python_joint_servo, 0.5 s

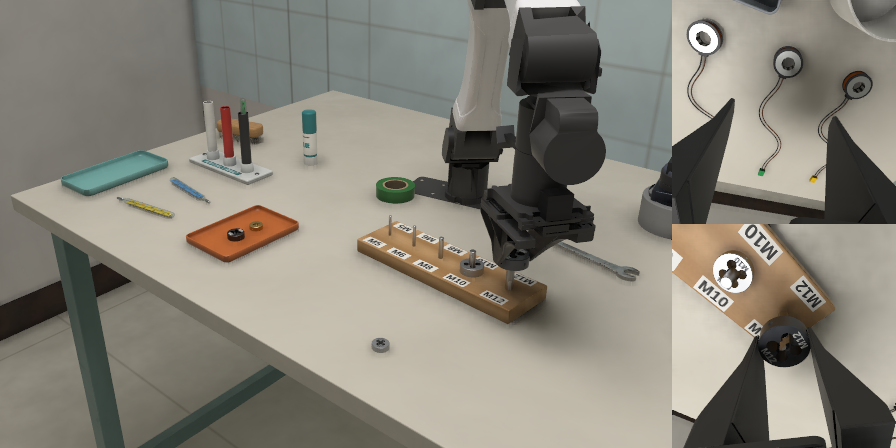R joints 35 18 96 65 90 -10, 320 -130 69, 2 1 -100, -71 71 -1, 37. L joints 2 25 75 80 91 1, 397 294 115, -1 3 -100, 2 100 3, 75. Camera 1066 113 491, -75 -49 -45, -54 84 -2
right.servo_j([0.605, 0.308, 1.673, 1.139, 1.573, -0.179])
right.gripper.move(0.037)
left.servo_j([0.029, 0.438, 1.313, 1.401, 1.596, 0.010])
left.gripper.move(0.075)

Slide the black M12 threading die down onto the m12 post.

right.servo_j([0.605, 0.326, 1.673, 1.138, 1.582, -0.179])
right.gripper.move(0.033)
